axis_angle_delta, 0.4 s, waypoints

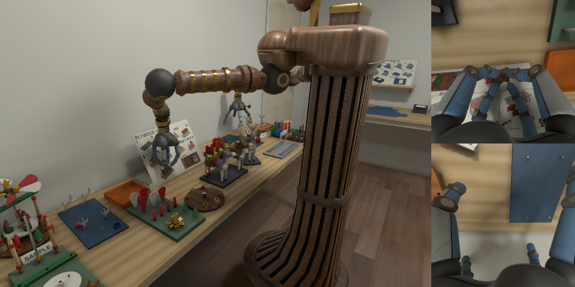R 745 -508 121, 0 0 -100, 71 71 0, 195, tips 0 -110 179, 146 0 158, 0 110 179, -145 0 158. L 628 368 114, -1 0 -100, -64 76 1, 34, tips 0 27 178, 27 0 179, 0 -26 178, -26 0 179. Base. Camera -380 1210 711, 58 -73 -35, -79 -62 -2

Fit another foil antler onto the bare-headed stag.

right position: 0.0 0.5 0.3; rotation: -0.99 -0.08 0.15 0.4; thumb: 0.0 0.0 0.0; index: 0.0 0.0 0.0; middle: 0.0 0.0 0.0; ring: 0.0 0.0 0.0
left position: 0.0 0.5 -0.2; rotation: -0.99 0.01 0.17 0.4; gripper: 3.4; thumb: 0.0 0.0 0.0; index: 0.0 0.0 0.0; middle: 0.0 0.0 0.0; ring: 0.0 0.0 0.0
base: -0.2 9.1 0.1
